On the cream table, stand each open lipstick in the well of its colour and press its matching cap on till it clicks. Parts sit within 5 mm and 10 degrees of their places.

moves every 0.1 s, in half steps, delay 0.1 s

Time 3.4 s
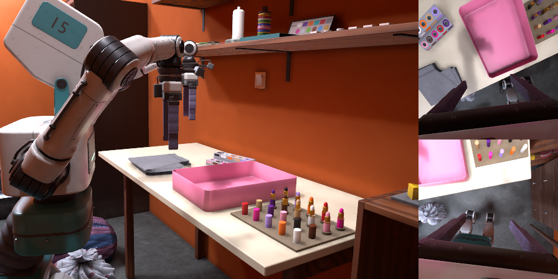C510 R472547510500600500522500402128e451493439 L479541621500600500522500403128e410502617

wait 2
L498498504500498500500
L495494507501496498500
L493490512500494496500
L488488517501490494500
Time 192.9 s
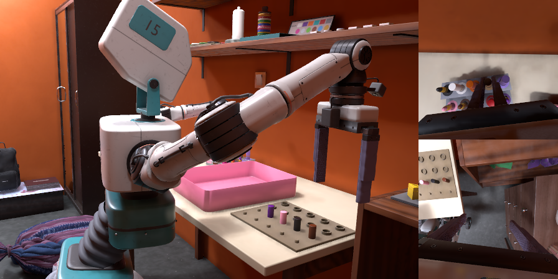C510 R566555434500600500530500405128e507520404 L542590706539585535567500426020e448544654

L499538502
L499540502
L499542502
L499544502
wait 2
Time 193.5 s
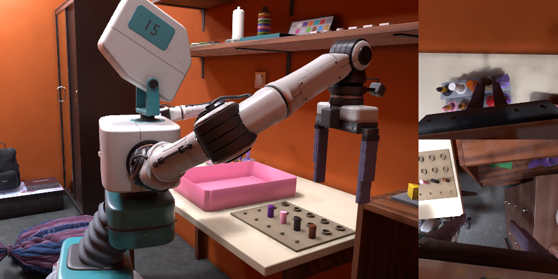C510 R566555434500600500530500405128e507520404 L542590706539585536567500426020e447544654

L499526502
L499510502494500506515
L499506502
hold
hold
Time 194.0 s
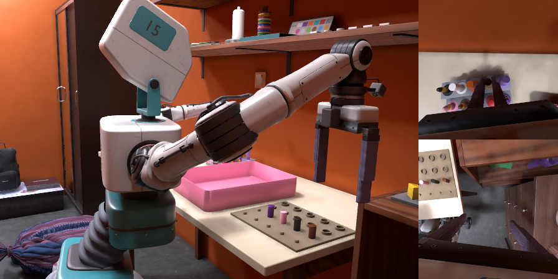C510 R567555435500600500530500405128e507521404 L542590706537586534567500426020e448544654

hold
hold
L501494498
L501474498
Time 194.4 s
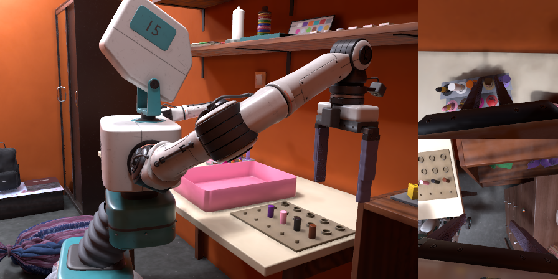C510 R567554435500600500530500405128e507520404 L542591706537587534567500426035e449544654

L499452493
L500438466499500502500
L505434437498500504500
L506448414e496476498
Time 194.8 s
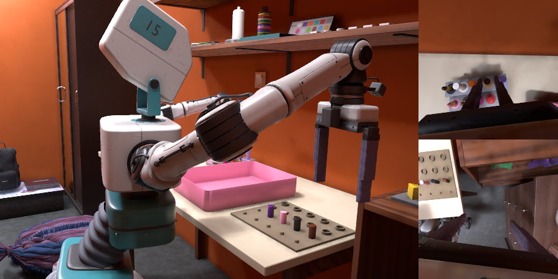C510 R567554435500600500530500405128e507520404 L542582703537587533567500426035e449541653

L506470401496500503500e492482498
L506488394e498486499
L507496392496500503500
L507502392496500503500
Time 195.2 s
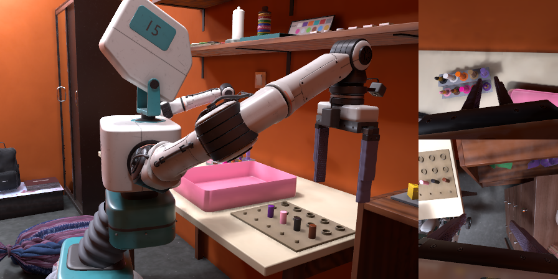C510 R567555435500600500530500405128e507520404 L543574682535588532567500426035e448537653

L508506390496500503500
L508510390496500503500
L507512392496500503500e526486489
L508514393495502504500
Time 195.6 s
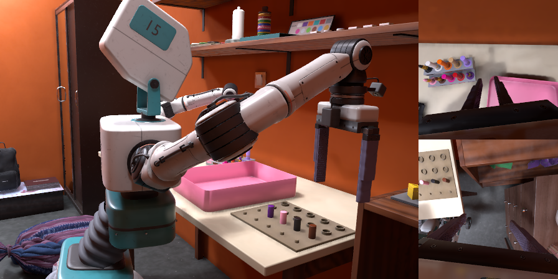C510 R567555435500600500530500405128e507520404 L544575658534589531568500426035e451536652

L507512395
L506514394496500503500
L507516392496500503500
L508516393e552482472
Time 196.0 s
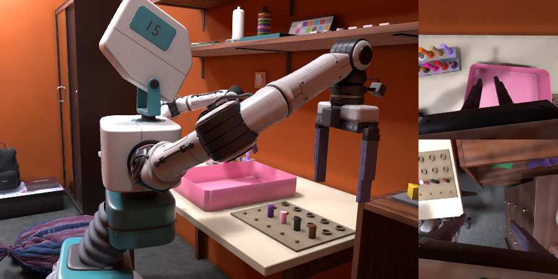C510 R567555435500600500530500405128e507520404 L546578635532590529568500426035e459533648

L508514393496500503500e551480469
L507512392496500503500e557482463
L507514392496500503500e560486457
L507516392496502503500e560490453
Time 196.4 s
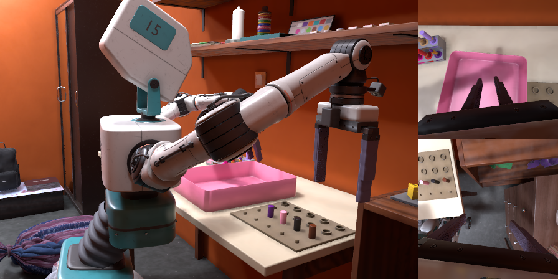C510 R567554435500600500530500405128e506520404 L547581611530591528568500426035e471529641

L507516395496502503500e557490449
L507516395
L506516394496500503500
L506518394
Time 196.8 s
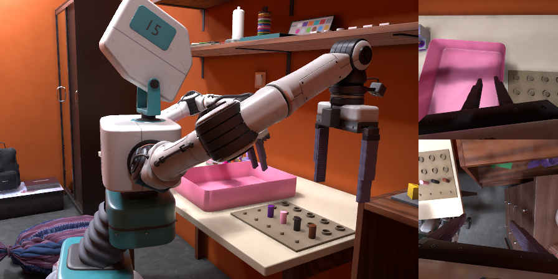C510 R567555435500600500530500405128e507520404 L549584588529592526567500426035e484527630

L507520395496500503500
L507522395e549500422
L507524395e544502419
L507530396497502501500e540508419
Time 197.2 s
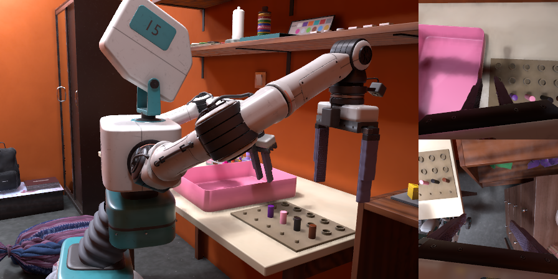C510 R567555435500600500530500405128e507520404 L550589564527593525568500426035e496527613

L505534403496502503500e534514421
L506536423
L504534447497500501500
L502520476
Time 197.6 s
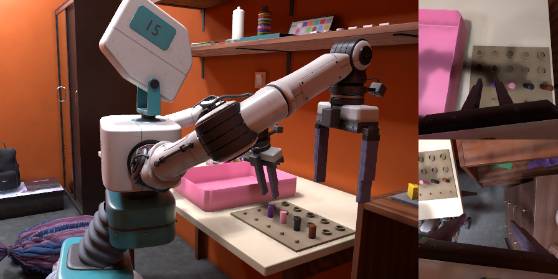C510 R567555435500600500530500405128e507520404 L551596543525594524567500426035e504530596

L501508494
L500502500
hold
L500502500
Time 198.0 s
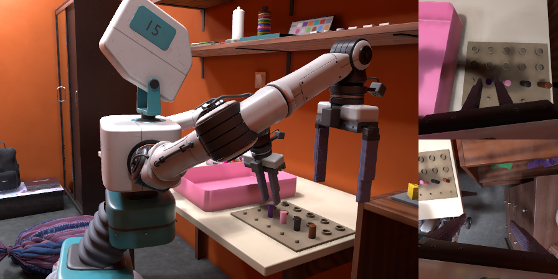C510 R567555435500600500530500405128e507520404 L552599540525594523567500426035e505532594

L500516500
L500534500
L500542500
L500538500
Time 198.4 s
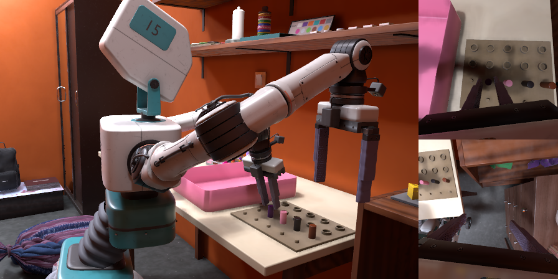C510 R567555435500600500530500405128e507520404 L552603540525594523567500426035e505533594

L500524500
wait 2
L500498500500500500466
hold
L500500500
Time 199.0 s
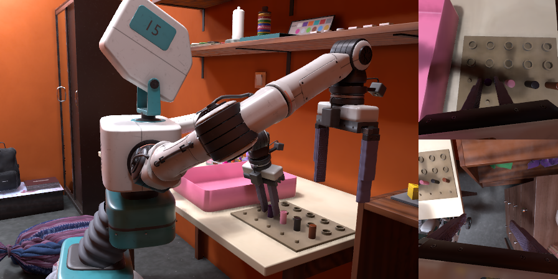C510 R567555435500600500530500405128e507520404 L552607540525594523567500426035e506536594

hold
hold
hold
L500496500
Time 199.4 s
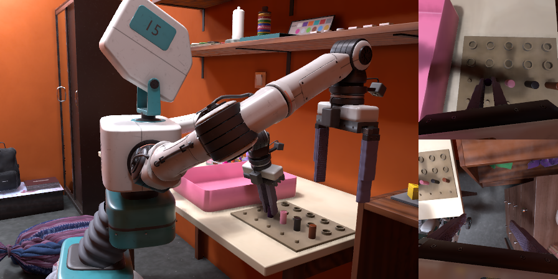C510 R567555435500600500530500405128e507520404 L552608540525594523567500426020e506536594

L499476502
L499454506
L497436526e484464525
L496428553e476458544
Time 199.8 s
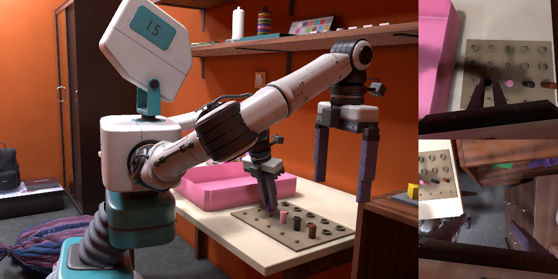C510 R567555435500600500530500405128e507520404 L551601541525594523567500426020e505534595

L494436577e470468563
L491452591e464480574
L492466598e460488576
L493474601e457492574
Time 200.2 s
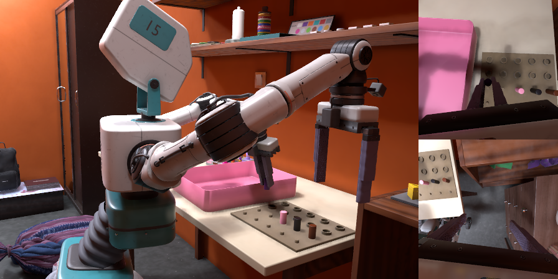C510 R567555435500600500530500405128e507520404 L550588559526594522567499426020e499527608

L492482603
L492486603
L492488603
L491492604
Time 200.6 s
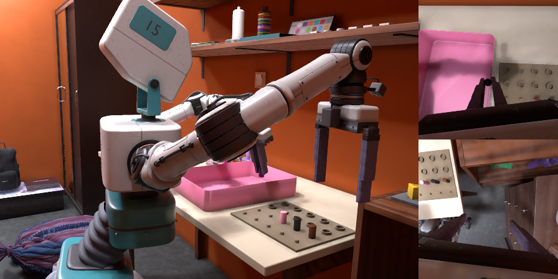C510 R567555435500600500530500405128e506520404 L548584581526594522567499426020e488527625

L491494604
L492496603e443508551
L492496603
L491496604
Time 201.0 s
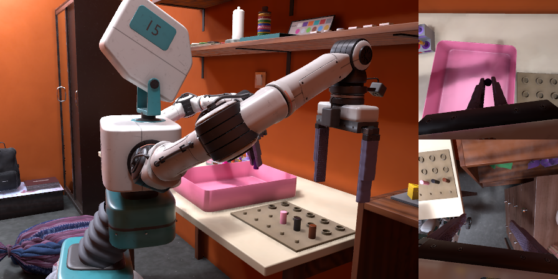C510 R567555435500600500530500405128e506520404 L546583604525594522567499426020e476530638

L491496604
L492496603
L492496603
L491498604e457506520
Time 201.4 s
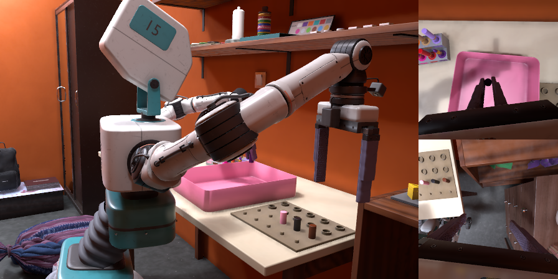C510 R567555435500600500530500405128e507520404 L544582627525594522567499426020e464534646

L491500604
L492498603
L492502603
L491502604
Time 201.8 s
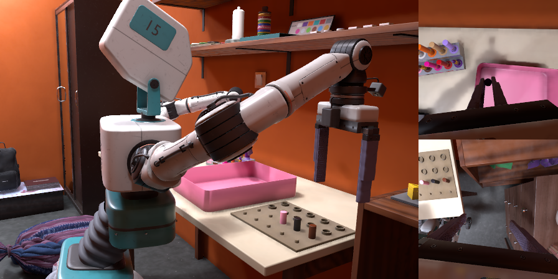C510 R567555435500600500530500405128e506520404 L543582650525594522567499426020e455536651

L491506604
L492508603
L492512603e492502502
L493518596
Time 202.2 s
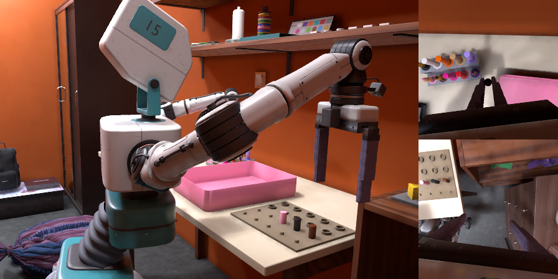C510 R567555435500600500530500405128e506520404 L541583673525594522567499426020e451539652

L493524576
L495528550
L500518525
L501506507
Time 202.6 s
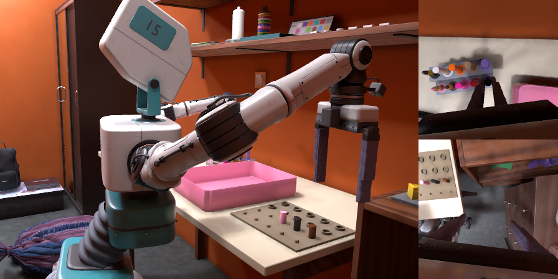C510 R567555435500600500530500405128e506520404 L539589688525594522567499426020e451541652

hold
hold
L498502499
L498510499
L497520496
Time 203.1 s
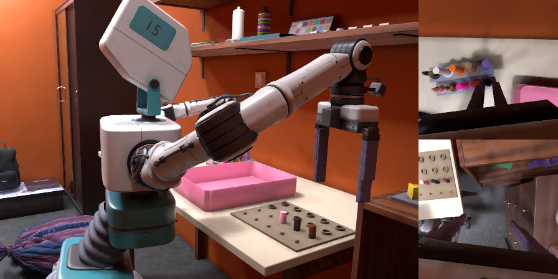C510 R567555435500600500530500405128e507520404 L539589688525594523567500426020e451541653

L499528497
L500532500
L500534500
L500532500
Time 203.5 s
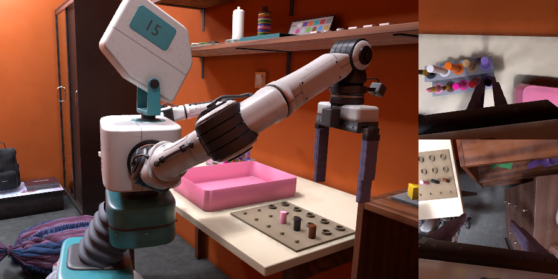C510 R567555435500600500530500405128e507520404 L539595687525594523567500426020e450543653

L500522500
L498518499
L498524499
L498530499
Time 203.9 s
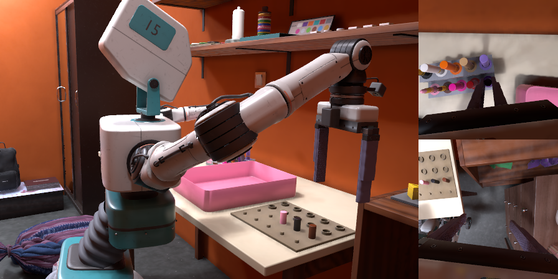C510 R566555434500600500530500405128e506520404 L539598687526594523567500426020e449545654

L498534499
L500536500
L500538500
hold
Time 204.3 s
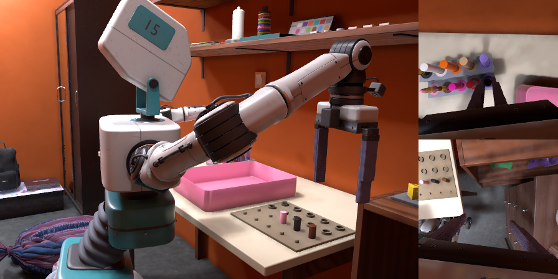C510 R566555434500600500530500405128e507520404 L539598687527593524568500426020e449545654

hold
L501504503
L500502500497500505515
hold
L498502499
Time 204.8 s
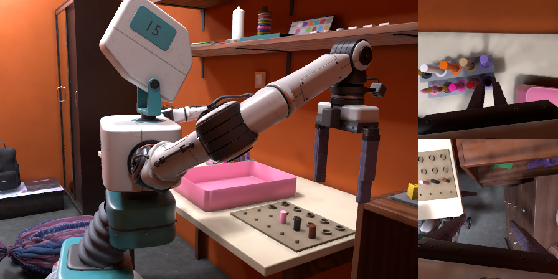C510 R567555435500600500530500405128e507521404 L539598688525594523568500426020e450545653

hold
hold
hold
L501494498
